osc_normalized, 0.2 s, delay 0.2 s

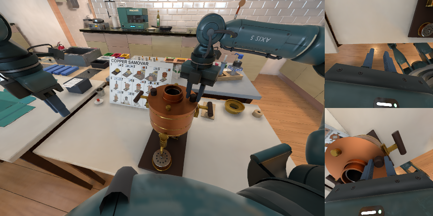R 391 -233 258, 0 0 -100, -78 -63 0, 31. L 418 200 282, 0 0 -100, -69 -72 0, 28. Base. Head -17 43. Camera 109 -24 507, 70 -21 -68, -29 -96 0

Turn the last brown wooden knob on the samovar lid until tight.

[0.001, -0.002, 0.001, 0.000, 0.000, 0.632, 0.44, 0.000, 0.000, 0.000, 0.000, 0.000, 0.000, 0.50, 0.000, 0.000, 0.000, 0.000, 0.000]
